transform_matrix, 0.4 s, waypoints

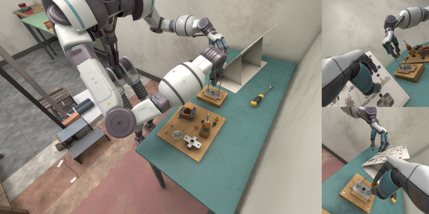R 577 179 944, 8 5 -100, -7 100 5, 5, tips 22 40 153, 24 77 155, 9 56 78. L 498 394 958, 53 -31 -79, -67 41 -61, 40, tips 21 -28 153, 30 -89 155, 6 -89 154. Base. Camera 802 -479 1524, -48 45 -76, 78 62 -12
right matrix: -0.995 -0.068 0.075 0.577 -0.064 0.997 0.051 0.179 -0.078 0.046 -0.996 0.944; gripper: 0.005; thumb: 0.022 0.040 0.153; index: 0.024 0.077 0.155; middle: 0.009 0.056 0.078
left matrix: -0.517 -0.674 0.528 0.498 -0.856 0.413 -0.311 0.394 -0.008 -0.613 -0.790 0.958; gripper: 0.040; thumb: 0.021 -0.028 0.153; index: 0.030 -0.089 0.155; middle: 0.006 -0.089 0.154
base: 0.000 0.000 0.000

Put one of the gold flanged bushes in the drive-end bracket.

right matrix: -0.996 -0.087 -0.008 0.572 -0.087 0.996 0.003 0.187 0.008 0.003 -1.000 0.886; gripper: 0.000; thumb: 0.023 0.052 0.149; index: 0.026 0.066 0.151
left matrix: -0.516 -0.667 0.538 0.498 -0.856 0.413 -0.310 0.393 -0.016 -0.620 -0.784 0.959; gripper: 0.041; thumb: 0.022 -0.027 0.153; index: 0.030 -0.088 0.154; middle: 0.005 -0.089 0.154
